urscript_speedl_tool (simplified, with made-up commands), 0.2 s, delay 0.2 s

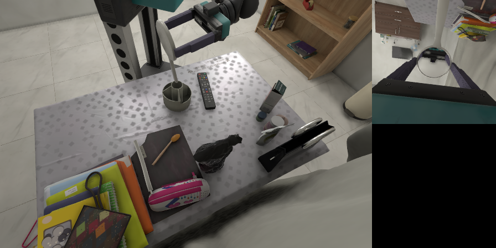R -39 308 472, -87 16 -46, 47 0 -88, 114. Camera 608, 3 85 52, 100 -3 0

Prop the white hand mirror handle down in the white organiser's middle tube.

speedl(in_tool([0.098, 0.002, 0.005, 0.00, 0.00, 0.00]), a=5)
rq_move(48)
